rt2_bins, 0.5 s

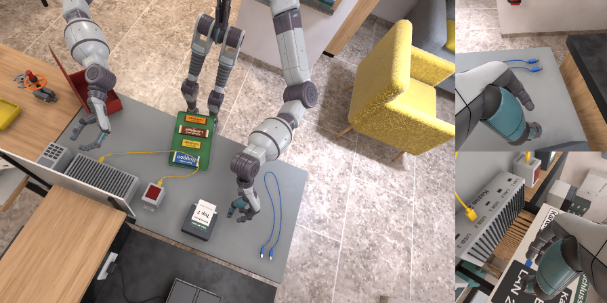R 852 -215 1014, 88 -36 -30, 33 93 -14, 31, tips 21 32 153, 30 84 154, 6 83 154. L 859 440 921, 54 -25 -80, 6 -94 34, 14, tips 22 -34 154, 23 -82 155, 8 -55 93. Base. Camera 1127 294 1992, -44 1 -90, -35 92 18

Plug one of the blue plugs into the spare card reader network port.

0 128 128 128 128 128 128 188 128 128 128 128 128 128 128 128 128 137 214 100 173 129 120 226 128 128 128 128 128 128 128 128 128 128 128 128
